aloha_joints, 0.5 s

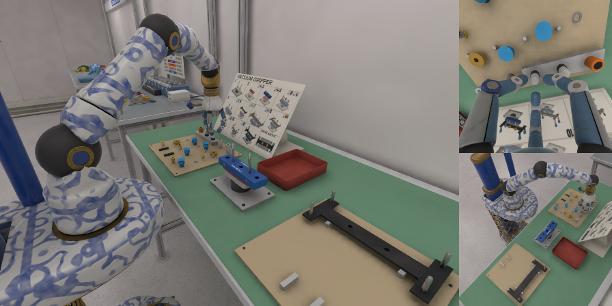R joints -17 46 21 73 -17 65 -5, 552 275 918, 0 -1 -100, 71 71 -1, 30, tips 0 -23 147, 20 11 146, -19 12 146. Torso joints 505. Base. Camera 92 -544 1269, 49 75 -44, 83 -56 -1
[-0.295, 0.796, 0.374, 1.270, -0.300, 1.134, -0.090, 0.21, 0.000, -0.023, 0.147, 0.020, 0.011, 0.146, -0.019, 0.012, 0.146, 0.505, 0.000, 0.000, 0.000]

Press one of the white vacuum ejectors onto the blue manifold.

[-0.299, 0.816, 0.366, 1.289, -0.307, 1.095, -0.083, 0.16, 0.000, -0.018, 0.147, 0.016, 0.009, 0.146, -0.016, 0.010, 0.146, 0.505, 0.000, 0.000, 0.000]
